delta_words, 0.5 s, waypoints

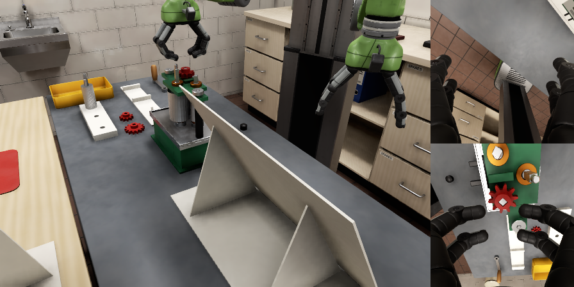R -86 251 844, 1 100 0, -91 1 -41, 37, tips 18 -26 130, 18 27 130, -18 27 131, -18 -27 131. L 289 285 588, 0 100 0, -93 0 38, 126, tips 18 74 147, 18 -74 147, -18 -74 147, -18 74 147. Base. Camera 1345, 0 52 85, 100 1 0

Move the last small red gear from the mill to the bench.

R left 1 down 12 away 1 tipaway 0 close 4t500504499i500496499m500497499r500504499 B500500500
